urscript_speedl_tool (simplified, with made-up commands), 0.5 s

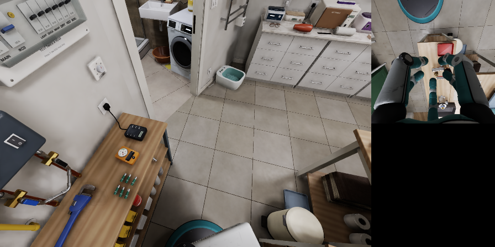R 591 504 -220, 0 100 0, 96 0 29, 45, tips 0 -31 147, 29 -10 147, 18 24 146, -18 25 146, -29 -9 146. Base. Head 72 54. Camera 881, 0 81 58, 100 0 0

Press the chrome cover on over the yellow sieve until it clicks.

speedl(in_tool([0.000, 0.000, 0.000, 0.00, 0.00, 0.00]), a=5)
rq_move(182)
set_thumb([0.000, 0.000, 0.000])
set_index([0.000, 0.000, 0.000])
set_middle([0.000, 0.000, 0.000])
set_ring([0.000, 0.000, 0.000])
set_little([0.000, 0.000, 0.000])
set_base([0.142, 0.271, -0.144])
set_head([0.00, 0.00])
